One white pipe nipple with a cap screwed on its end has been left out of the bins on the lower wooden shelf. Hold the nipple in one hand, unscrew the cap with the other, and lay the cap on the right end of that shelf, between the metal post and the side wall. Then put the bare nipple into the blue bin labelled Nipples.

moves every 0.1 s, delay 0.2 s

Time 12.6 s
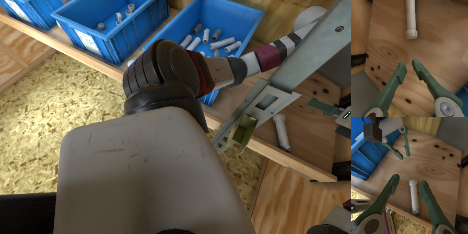C564 R610602302506569572593522471047e570586220 L609615338527593475404524483024e541584327

R501537477490492493500 L500496491485493502500
R501536477491493494500 L500496491485494502500
R500534478491493494500 L500495492486494502500
R500529481492494495500 L500495493487494502500
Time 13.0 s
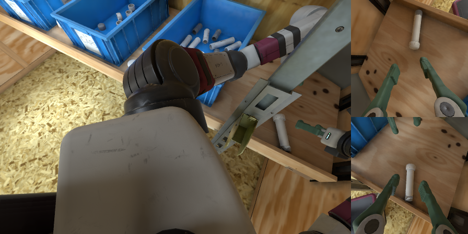C564 R611618292505578562598509480047e568593216 L609613334528586457406515469050e540581330

R500523484493495496500 L500496494489495502500
R500517488495496497500 L500497496492497501500
R500512492497497498500 L500498498495498501500
L500499499
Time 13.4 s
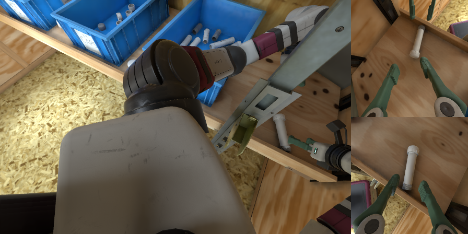C564 R610629284506584554599501488047e565597213 L609611331529578445408507461050e539580332

R500501499
hold
hold
R501506504500499500500
R502514509500498499500
